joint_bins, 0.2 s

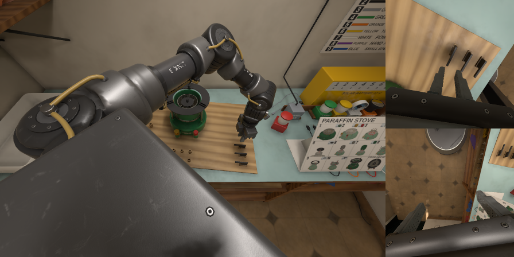R joints 134 43 -113 138 -72 27 -148, 375 -274 444, 0 0 -100, 48 88 0, 110. L joints 88 9 -128 78 -52 6 -59, 556 143 121, -1 0 -100, -65 -76 1, 23. Torso joints 891. Base. Head 43 56. Camera 102 49 775, 41 39 -83, 69 -73 0

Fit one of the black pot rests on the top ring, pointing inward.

128 128 128 128 128 127 129 255 109 115 131 91 128 132 83 52 129 128 128 128 128 128
